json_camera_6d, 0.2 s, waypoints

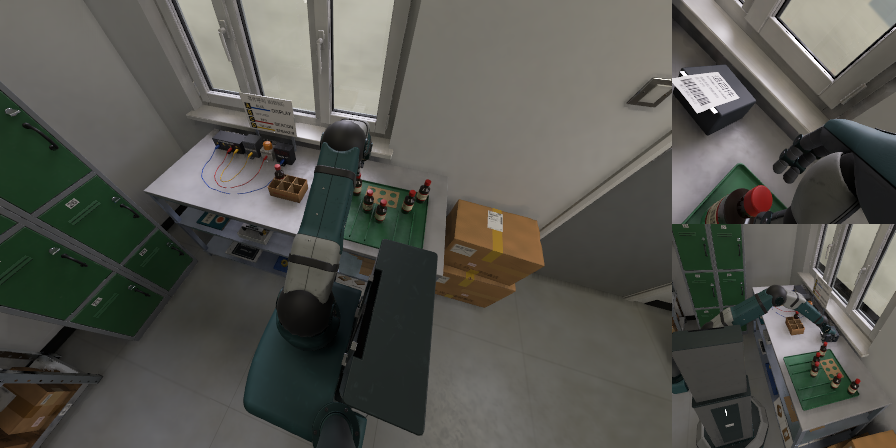R 108 -255 1044, 0 58 81, 25 -79 56, 42, tips 15 19 124, 24 75 125, 7 75 125. Base. Head -72 54. Camera 1606, 0 -58 -81
{"arm": {"position": [0.108, -0.255, 1.044], "rotation": [-0.967, -0.204, 0.150, 0.253, -0.787, 0.563], "gripper": 0.042, "thumb": [0.015, 0.019, 0.124], "index": [0.024, 0.075, 0.125], "middle": [0.007, 0.075, 0.125]}, "base": [0.000, 0.000, 0.000], "head": [-1.249, 0.949]}

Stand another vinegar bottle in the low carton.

{"arm": {"position": [0.107, -0.245, 1.057], "rotation": [-0.967, -0.204, 0.151, 0.254, -0.787, 0.562], "gripper": 0.041, "thumb": [0.015, 0.019, 0.124], "index": [0.024, 0.076, 0.125], "middle": [0.007, 0.075, 0.125]}, "base": [0.000, 0.000, 0.000], "head": [-1.248, 0.949]}
